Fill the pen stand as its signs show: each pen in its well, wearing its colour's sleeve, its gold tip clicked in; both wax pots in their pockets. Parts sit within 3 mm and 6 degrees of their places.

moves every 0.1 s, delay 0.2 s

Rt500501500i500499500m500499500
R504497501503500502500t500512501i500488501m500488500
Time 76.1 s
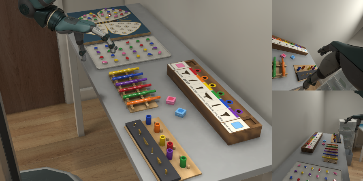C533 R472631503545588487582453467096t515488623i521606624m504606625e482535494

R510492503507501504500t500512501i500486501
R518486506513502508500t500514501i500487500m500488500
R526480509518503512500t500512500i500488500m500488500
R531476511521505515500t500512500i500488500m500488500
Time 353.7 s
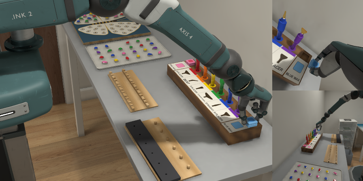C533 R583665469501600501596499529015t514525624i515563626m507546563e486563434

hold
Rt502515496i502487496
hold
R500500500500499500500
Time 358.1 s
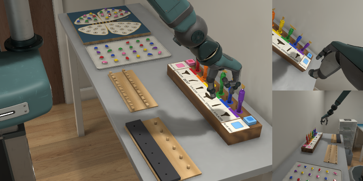C533 R559642467503600500594497534026t515519624i515575625m506543574e474527433

hold
hold
hold
hold
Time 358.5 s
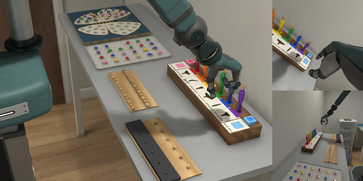C533 R559642467503600500594497534026t515519624i515575625m506543574e474527433

done
